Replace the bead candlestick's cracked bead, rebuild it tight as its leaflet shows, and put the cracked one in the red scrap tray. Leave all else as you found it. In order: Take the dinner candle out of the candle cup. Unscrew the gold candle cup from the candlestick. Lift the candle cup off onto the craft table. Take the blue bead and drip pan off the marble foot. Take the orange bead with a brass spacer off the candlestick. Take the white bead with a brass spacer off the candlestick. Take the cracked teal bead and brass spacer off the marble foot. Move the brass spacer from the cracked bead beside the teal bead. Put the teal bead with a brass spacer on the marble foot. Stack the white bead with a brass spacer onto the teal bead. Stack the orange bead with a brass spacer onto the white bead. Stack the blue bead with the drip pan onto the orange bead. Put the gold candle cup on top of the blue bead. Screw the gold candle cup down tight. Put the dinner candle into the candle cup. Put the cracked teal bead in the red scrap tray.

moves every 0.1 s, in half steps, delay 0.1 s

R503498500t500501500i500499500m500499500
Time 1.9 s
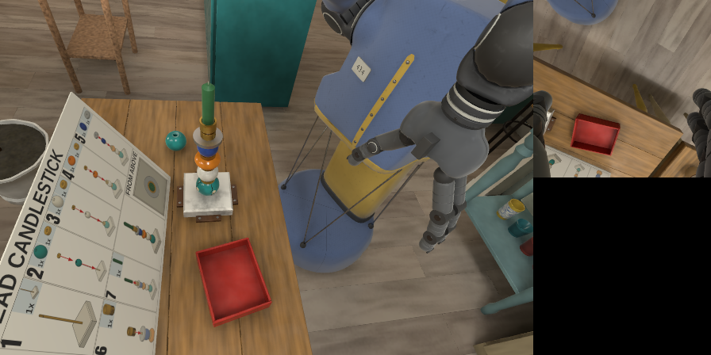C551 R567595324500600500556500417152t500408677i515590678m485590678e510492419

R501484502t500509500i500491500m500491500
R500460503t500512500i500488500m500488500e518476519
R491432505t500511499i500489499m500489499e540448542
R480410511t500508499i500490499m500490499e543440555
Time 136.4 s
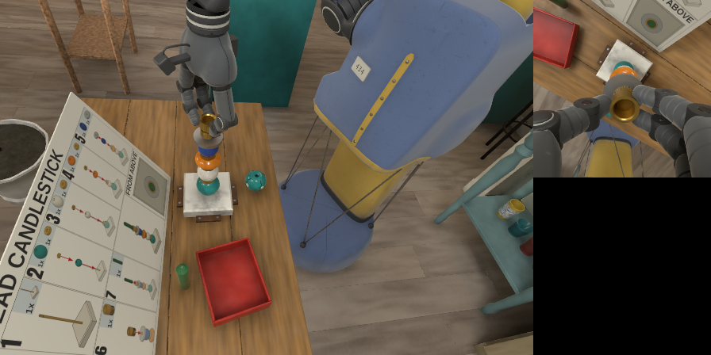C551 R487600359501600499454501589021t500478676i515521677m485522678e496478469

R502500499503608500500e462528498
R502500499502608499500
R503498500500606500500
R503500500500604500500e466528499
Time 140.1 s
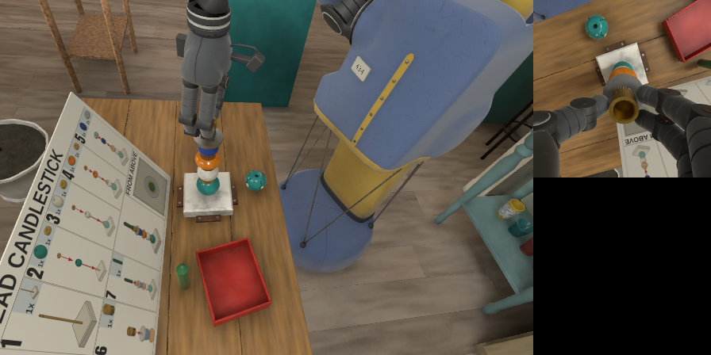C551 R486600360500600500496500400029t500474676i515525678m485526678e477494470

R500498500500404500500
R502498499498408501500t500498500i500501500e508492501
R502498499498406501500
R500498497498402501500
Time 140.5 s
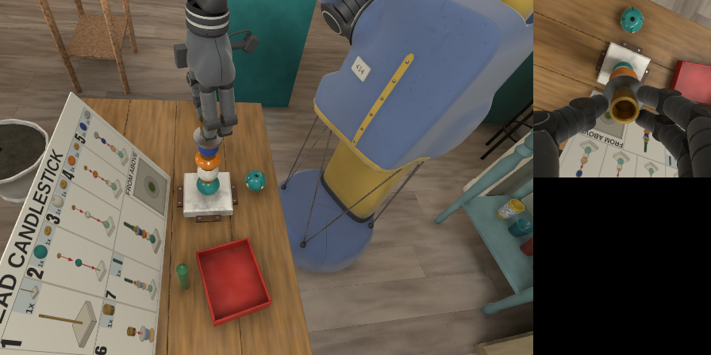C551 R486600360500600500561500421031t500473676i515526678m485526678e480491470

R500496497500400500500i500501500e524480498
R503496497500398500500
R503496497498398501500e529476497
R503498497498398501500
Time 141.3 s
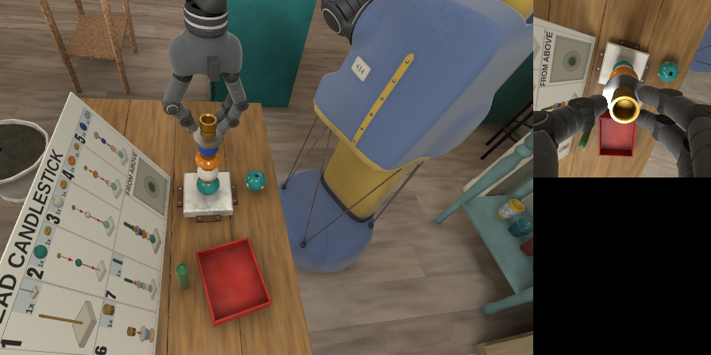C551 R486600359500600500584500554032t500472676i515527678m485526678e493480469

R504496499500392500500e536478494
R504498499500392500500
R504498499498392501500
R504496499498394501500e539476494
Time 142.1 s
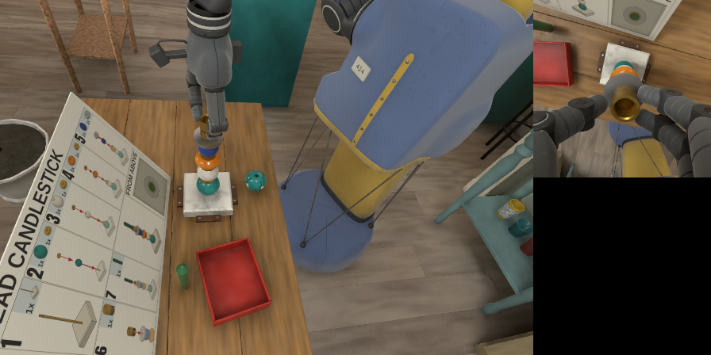C551 R487600359500600500448500586032t500472676i515527678m485526678e511470466

R504498502500392500500
R504498502500394500500t500504500i500496500m500495500e544482485
R503496503498394501500
R503496500498408501500t500504500i500496500m500495500
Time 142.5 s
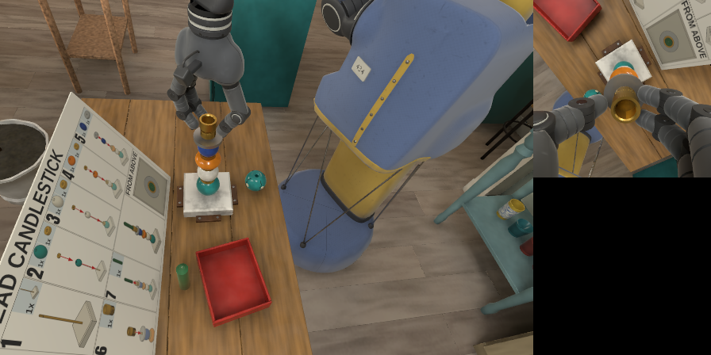C551 R487600360500600501403500525028t500474676i515525678m485524678e521466463

R503496500500448500500t500504500i500496500m500501500
Rt500502499i500498499m500497499e484506503
Rt500507498i500494498m500492498
R502500499500520500500t500509497i500492498m500490497e446520516
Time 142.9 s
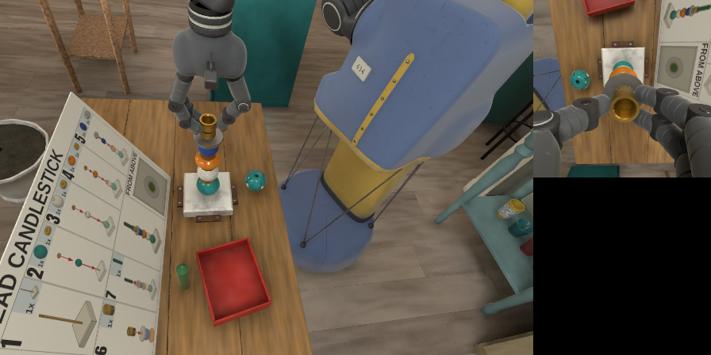C551 R487600360500600501400500492025t500476676i515523678m485523678e523465462

R505500496500560500500i500494498m500492497e391546527
R502500496500592500500i500494498m500492497e345576534
R500500497500608500500t500509497i500493498m500490497e361578523
R503500497502610499500t500512495i500491497m500489496
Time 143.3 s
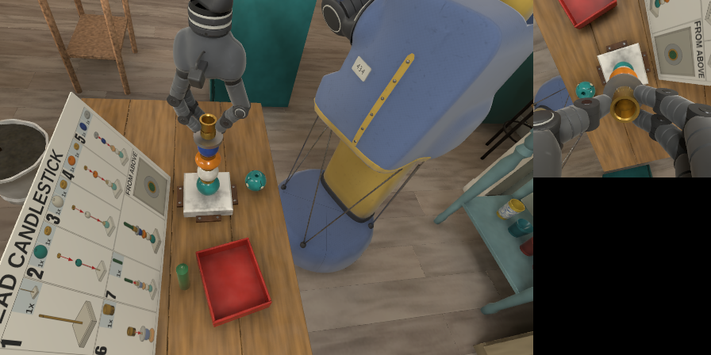C551 R487600359500600500407500537022t500477676i515522677m485522678e497478469

R503498497502610499500m500490497
R503498497503610500500
R502500499503608500500e463528496
R502500499500604500500
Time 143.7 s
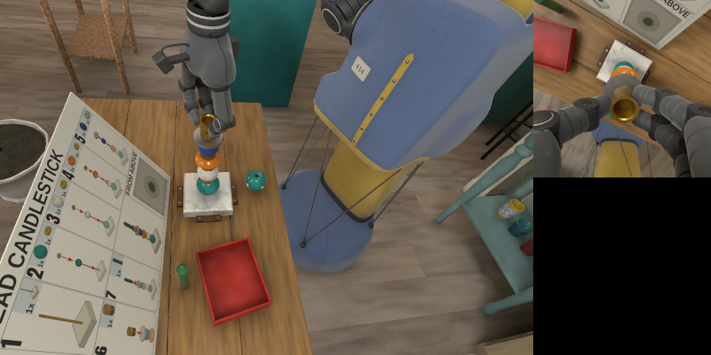C551 R487600359500600500452500588022t500477676i515521677m485521678e489483470

R502498499500602500500
R500500500500602500500e469528497
R502500499502598499500
R503498500502594499500
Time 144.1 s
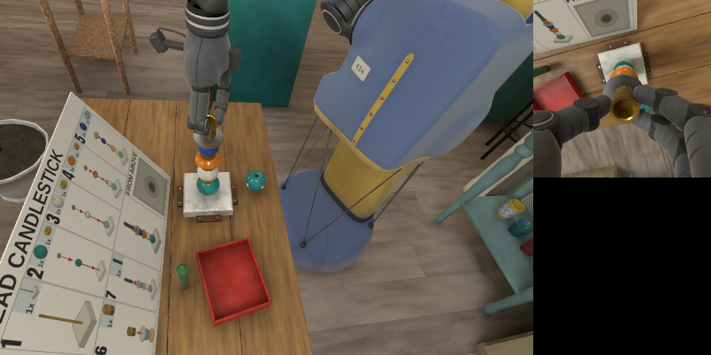C551 R486600359500600499533501594021t500478676i515521677m485521678e481490470

R501500502500594500500e486514499
R501500502501596502500
R503498500501600502500e482518497
R503500500502602499500
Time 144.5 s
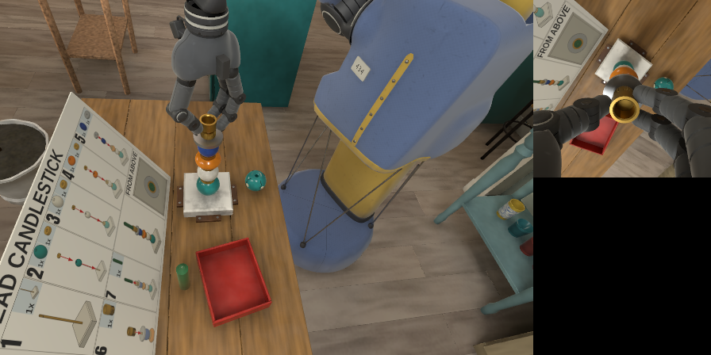C551 R486600359500600500585500552021t500477675i515521677m485521678e478493469

R504500502502602499500e475526497
R504500502500602500500
R504500502500604500500e477524498
R504500502500604500500
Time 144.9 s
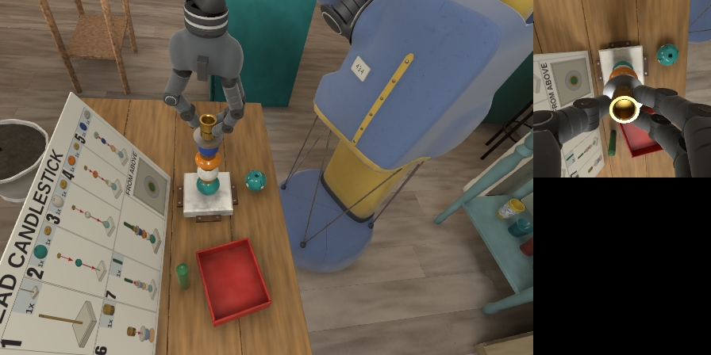C551 R486600360500600500600500490021t500477675i515521677m485521678e474497469

R504500502502602499500
R506500501502602499500e479526494
R506500501502602499500
R506500501501602502500e483522496
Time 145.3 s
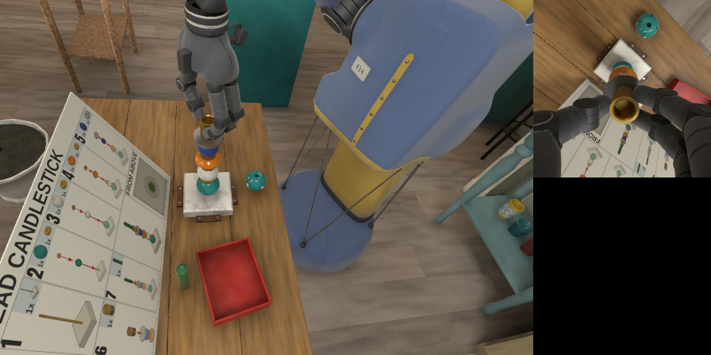C551 R486600360500600500567500426021t500477675i515521677m485521678e470502469

R506500501500598500500e488516495
R507500499502592499500e507492499
R504500499502592499500e504494499
R506500498500598500500
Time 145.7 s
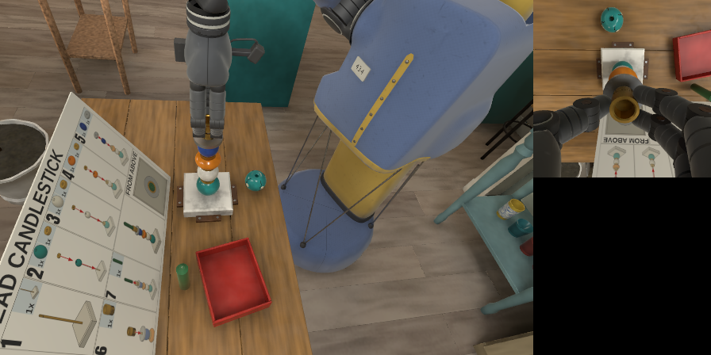C551 R486600360500600500503500400021t500478675i515521677m485521678e469503469

R506500498500602500500e483522496
R506500498502604499500
R506500498502586499500
R504500499500550500500
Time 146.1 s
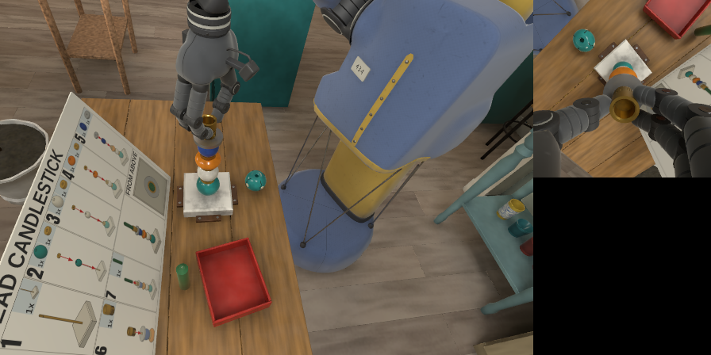C551 R487600360500600500430500429021t500477675i515521677m485521678e466507467

hold
hold
Rt500510497i500493498m500491497e508488501
R503500497500492500500t500504499i500497499m500496499e518474503
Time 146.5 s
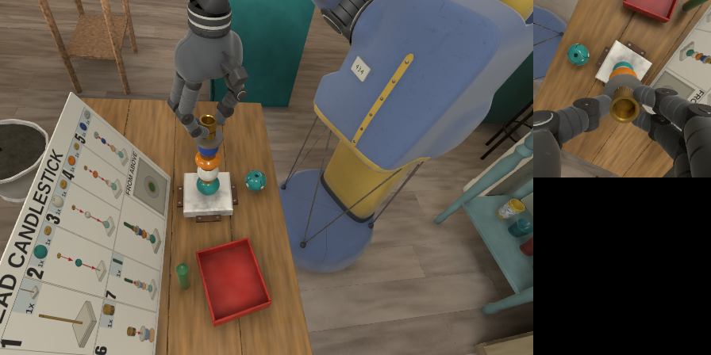C551 R487600360500600500420500439021t500477675i515521677m485521678e466506468

R503498500500462500500t500499500i500501500m500501500e527466504
R503500500500428500500t500498500i500502500m500502500
R502500499500406500500t500498500i500502500m500502500e519478505
R500500500500400500500
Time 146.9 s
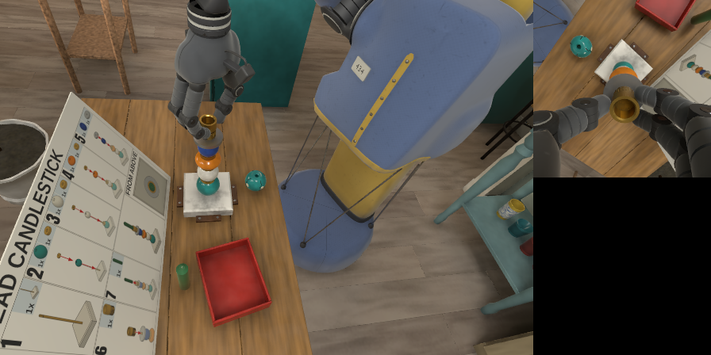C551 R487600360500600500445500416026t500475676i515523677m485523678e471500468

R501496502498396501500m500501500e519478508
R501496502498396501500
R500496500498398501500e520478502
R500498497500398500500m500501500
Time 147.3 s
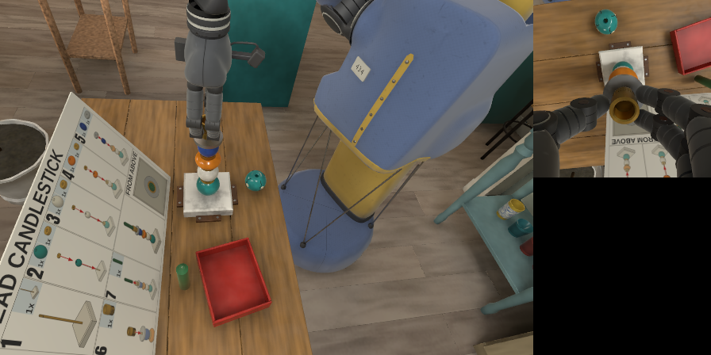C551 R486600360500600500517500401027t500474676i515524677m485524678e476495470

R502498499500398500500i500501500m500502500e521478501
R502498499500404500500t500499500
R502496499498408501500e508492501
R500496497498406501500i500501500
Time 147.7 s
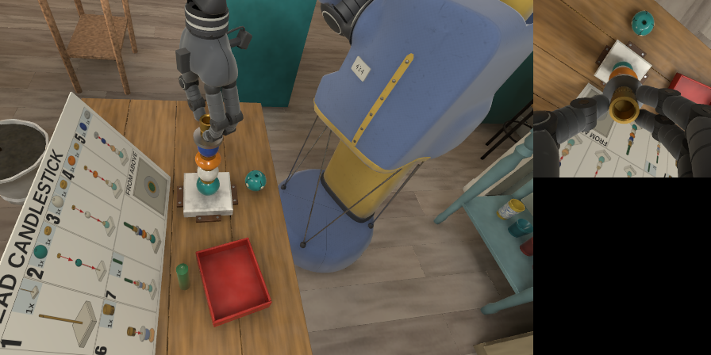C551 R486600360500600500577500436029t500474676i515525677m485526678e480491470

R500496497498404501500t500499500
R503496497500400500500t500499501e524478498
R506498498500398500500i500501501
R505498496498398501500e529476497
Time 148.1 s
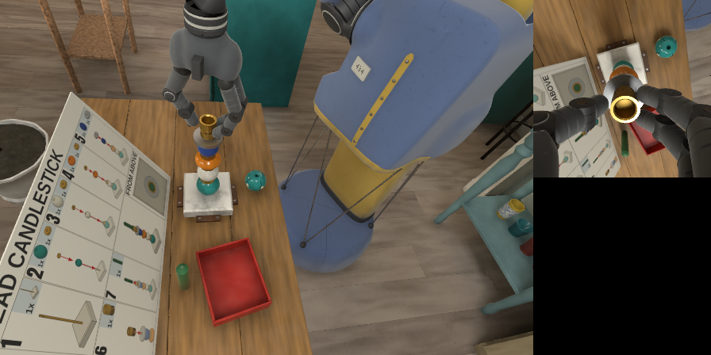C551 R486600360500600500600500502031t500473676i515526678m485526678e484487469

R503498497498398501500
R502496499498398501500
R504496499498396501500e532476497
R506498498498394501500
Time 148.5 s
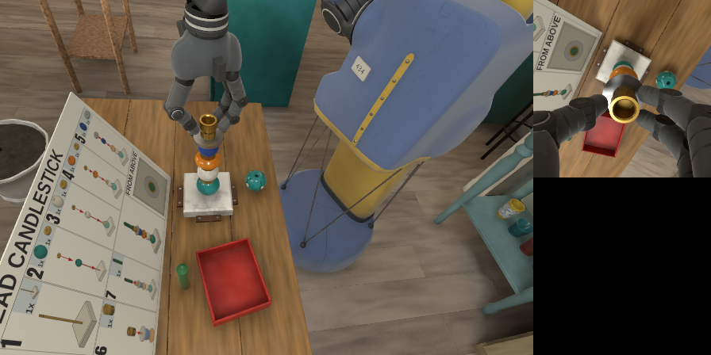C551 R486600359500600500572500569032t500472677i515527678m485526678e491482469

R506496498498392501500
R504498499500392500500e536478494
R504498499500394500500
R506498501498394501500
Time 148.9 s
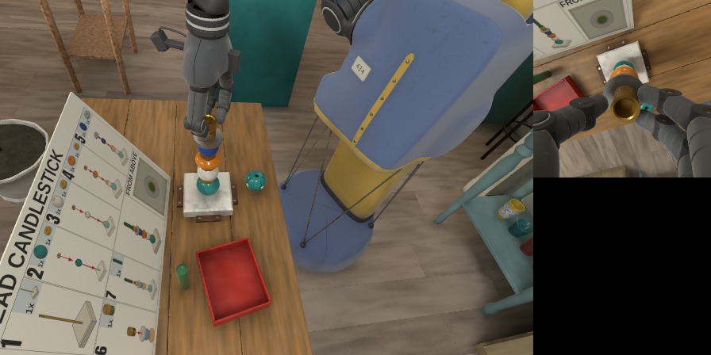C551 R486601359500600500504500600032t500472677i515527678m485526678e499477468

R503496500498392501500e541476493
R504496502498392501500
R506496501500394500500
R504498502500392500500e542480489
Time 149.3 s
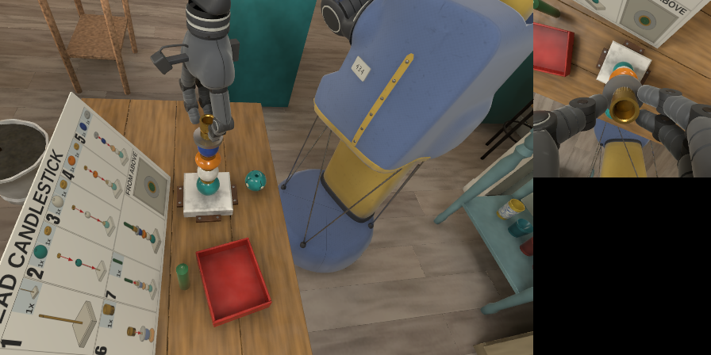C551 R487600359500600500433500574032t500472677i515527678m485526678e508471466

R503498500498394501500t500506500i500494500m500495500
R504496502498394501500
R504496502500410500500t500505500i500494500m500495500
R503498500500448500500t500502499i500498499m500499499
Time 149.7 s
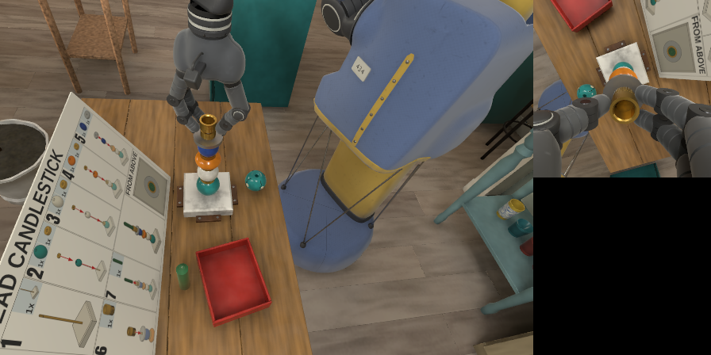C551 R487600360500600500400500507024t500476677i515523679m485523678e518467464

Rt500508497i500494497m500495498e486506501
Rt500512495i500491496m500491497
R502498499500518500500t500510496i500493497m500493497e449522513
R503496497500558500500t500511496i500492498m500492498e411542521
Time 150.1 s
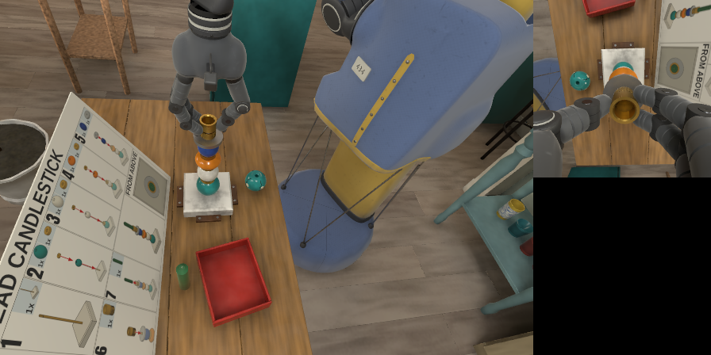C551 R487601360500600500400500494022t500477676i515521678m485522678e514469465

R502498499500594500500
R500498497500608500500t500512496i500491497m500490497
R503496497502610499500t500515495i500490497m500490497
R503498497502610499500
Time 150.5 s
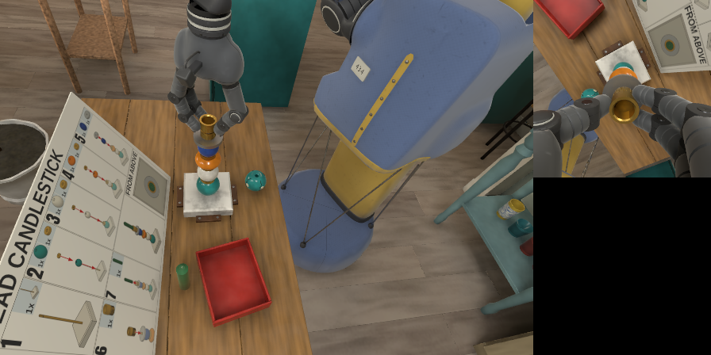C551 R487601359500600500411500546022t500477676i515521678m485522678e501475468

R502498499502608499500e458528499
R502498499501608502500
R502498499501608502500
R500498500500608500500e460530502
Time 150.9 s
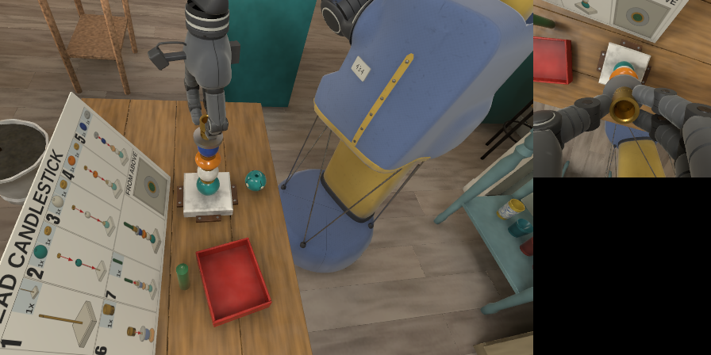C551 R486600359500600500470500595021t500478676i515521678m485522678e493481469

R501498502502608499500
R503498500502606499500
R503498500500602500500e467530498
R503498500500602500500
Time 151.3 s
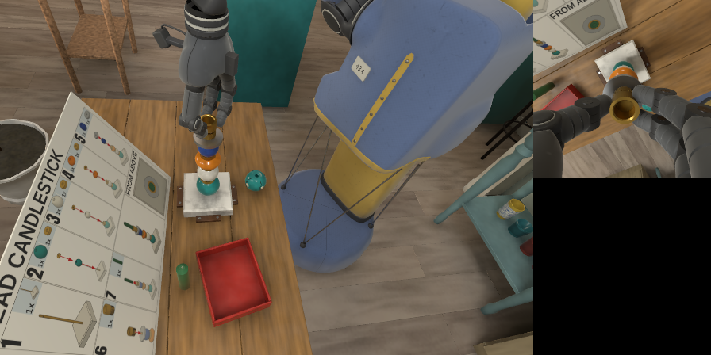C551 R486600359500600500553500585021t500478677i515521678m485522678e483488470

R503498500502604499500e472526497
R503500500502602499500
R503500500500602500500
R503498500500602500500e473528496
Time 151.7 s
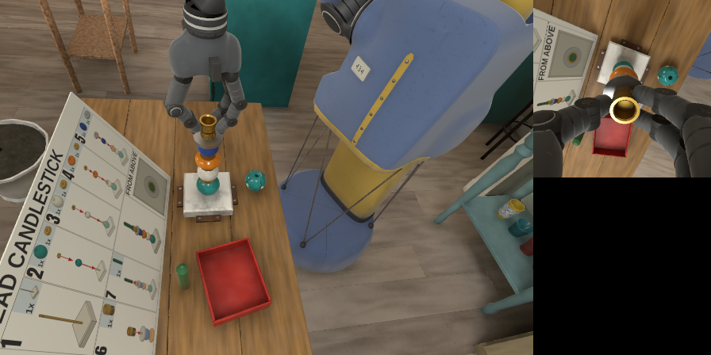C551 R486600360500600500596500527021t500478677i515521678m485522678e477493470

R504500502502602499500
R504500499502602499500e479524494
R504500499502604499500
R504500499501602502500
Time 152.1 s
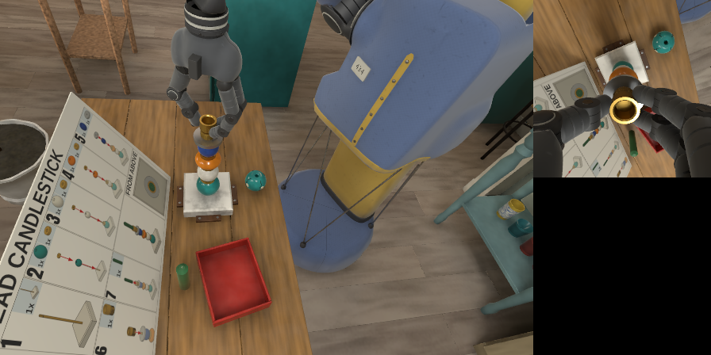C551 R486600360500600500589500455021t500478677i515521678m485522678e473498469

R504500499500602500500e478524495
R504500499500602500500
R504500499502602499500
R504500499502602499500e481526495
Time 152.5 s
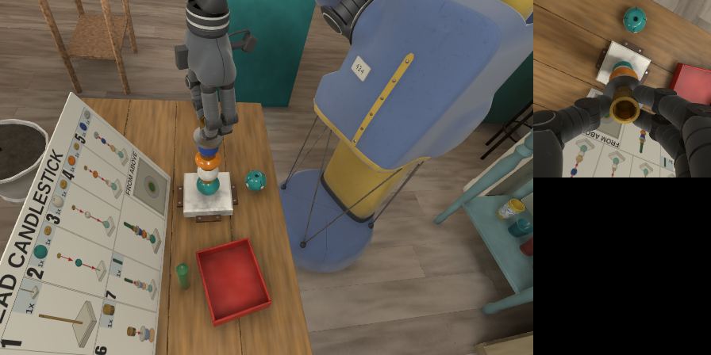C551 R486600360500600500544500410021t500478677i515521678m485522678e470501469

R504500499500600500500e490512498
R504500499500596500500e506492501
R503500497500592500500e504496499
R503500497500596500500
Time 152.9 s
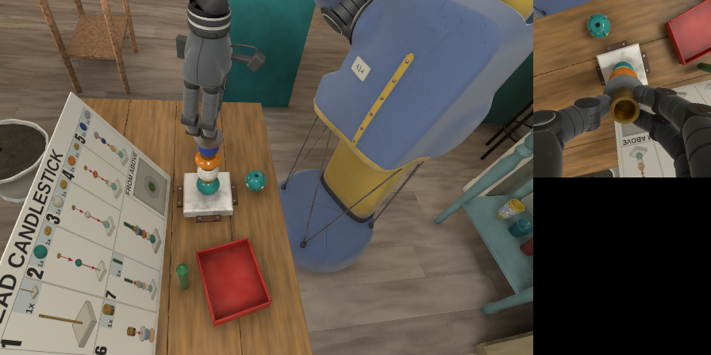C551 R487600360500600500474500403021t500478677i515521678m485522678e468503468

R503500497500598500500e483522496
R503500497500568500500
R503500497500530500500
hold
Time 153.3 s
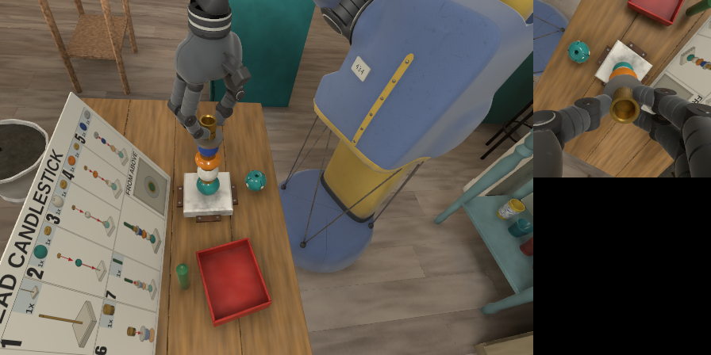C551 R487600360500600500421500438021t500478677i515521678m485522678e467505468

hold
Rt500512495i500492497m500491497e506494501
R503500500500494500500t500505498i500496499m500496499e517480502
R503498500500462500500t500499500i500501500m500501500e527468504
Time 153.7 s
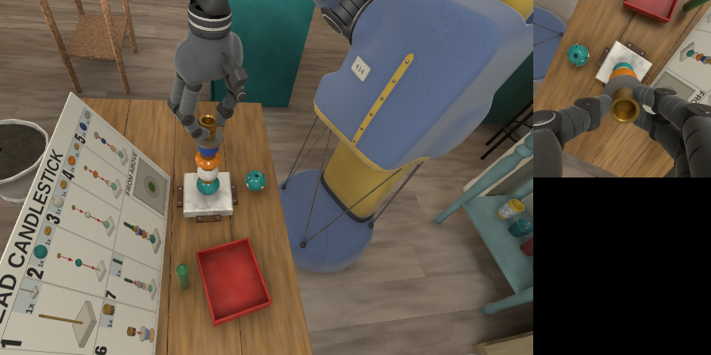C551 R487601360500600500420500439021t500478677i515521678m485522678e467505468

R501498502500426500500t500498500i500502500m500502500
R501500502500406500500t500497500i500503500m500503500e519476505
R500498500498400501500t500497500i500504500m500504500
R500496500498396501500e521478504
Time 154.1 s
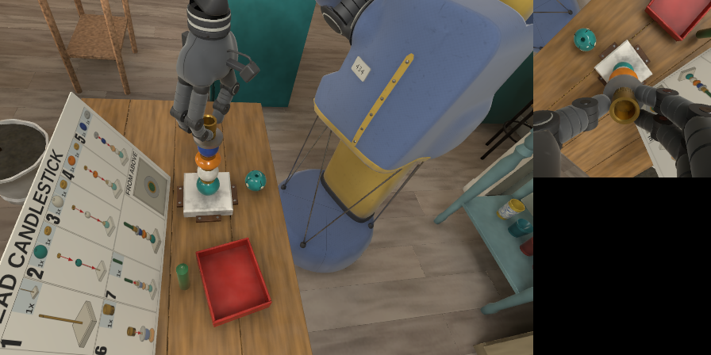C551 R487601360500600500453501412027t500475677i515524678m485524678e472499469

R502496499498396501500t500498500m500501500
R502498499500398500500e521478501
R502498499500404500500
R502498499498408501500
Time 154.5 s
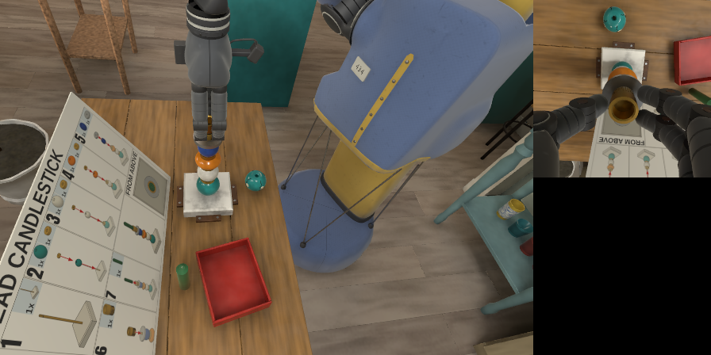C551 R486601360500600500534500406032t500472677i515526678m485527678e478493470

R500498500498406501500
R500496500498402501500
R502496499500400500500
R503498497500398500500
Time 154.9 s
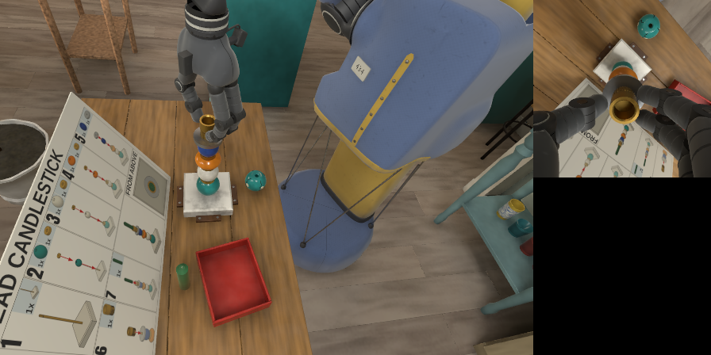C551 R486601360500600500581500441032t500472677i515526678m485527678e481490470

R502498496498398501500e526478494
R502496496498398501500
R505496496498398501500
R503498497498396501500e530478496
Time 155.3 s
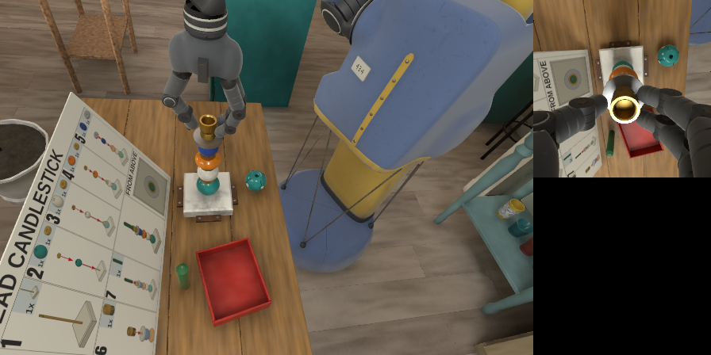C551 R486601359500600500598500520032t500472677i515526678m485527678e487484469

R504498499498392501500
R506496498498392501500
R506496498498392501500e536476494
R503498500498394501500
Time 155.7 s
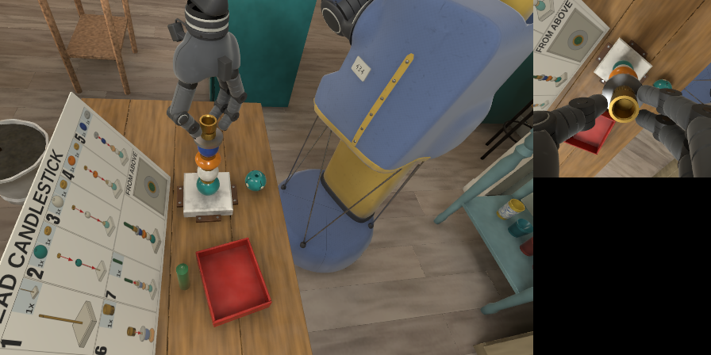C551 R486601359500600500564500577032t500472677i515526678m485527678e493480469

R504496499498394501500
R504496499500394500500e539478491
R506496501500392500500
R506498501498392501500
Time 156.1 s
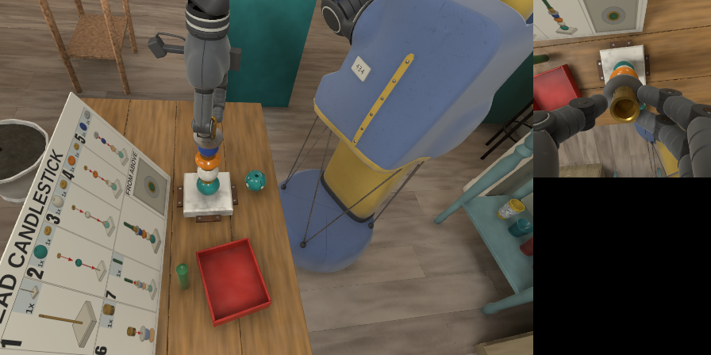C551 R486601359500600500483500598032t500472677i515526678m485527678e504474467

R504498502498394501500e541478490
R504498502498394501500
R506496501498392501500
R503496500500392500500t500505500i500495500m500495500e544482485
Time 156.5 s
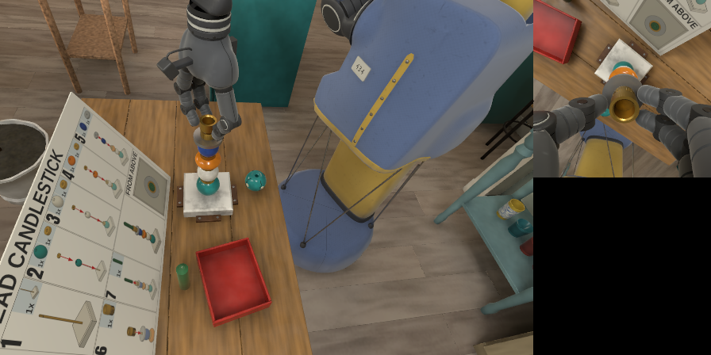C551 R487601359500600500425500566032t500472677i515526678m485527678e511470466

R503496500500394500500
R503498500500414500500t500505500i500495500
R504498502498452501500t500502499i500499499m500499499e506498498
R503498500t500507497i500495498m500495498
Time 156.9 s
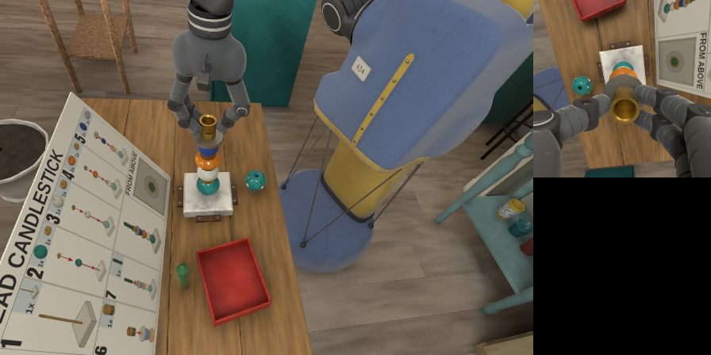C551 R487601360500600500400500494024t500476677i515523678m485523678e521466463

R503498500500502500500t500512496i500491497m500491497e474510506
Rt500509497i500493498m500493498e473512504
Ri500493498
hold
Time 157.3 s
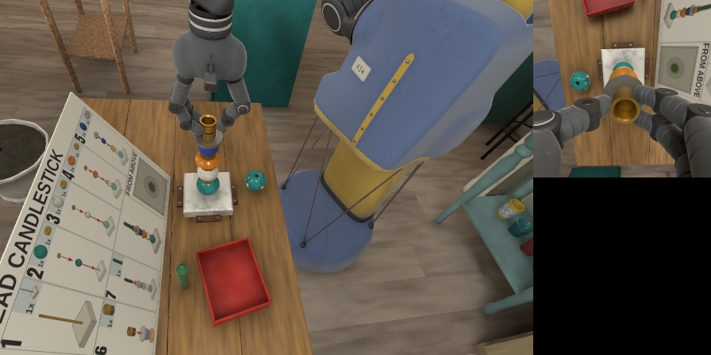C551 R487601360500600500400500494022t500478676i515522678m485522677e517467464

hold
R503498497500542500500e427532516
R502498496500584500500e361570529
R499500498499604498500t500508497m500492498e350584525
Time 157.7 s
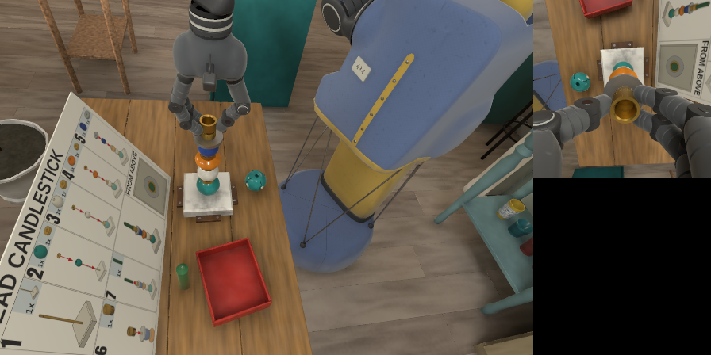C551 R487601359500600500401500513022t500478676i515522678m485523678e504474468

R500498497502606499500t500510496i500491497m500490497
R503498497503606500500t500513495i500491497
R505498496503606500500t500514495
R503498497500604500500
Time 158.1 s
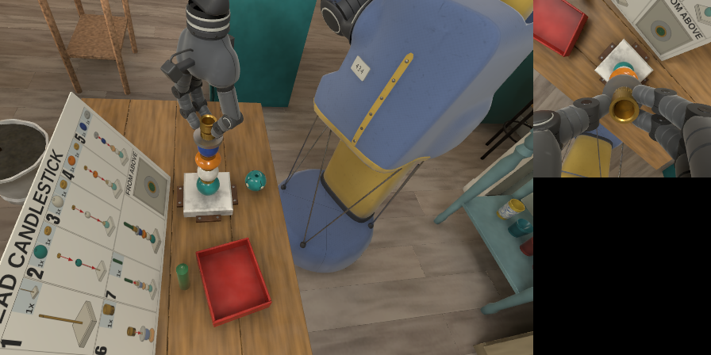C551 R487601359500600500436500577021t500478676i515521677m485522677e489483469

R502498499500604500500
R500498500502604499500e466530497
R502498499502606499500
R503498500500602500500
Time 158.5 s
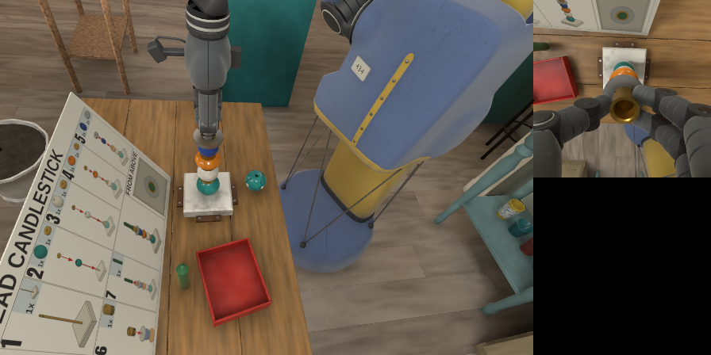C551 R486601359500600500506500600021t500478676i515521677m485522677e482489469

R503500500500594500500e479520499
R503498500502592499500e492510496
R503498500503598500500
R503500500501602502500e476524496
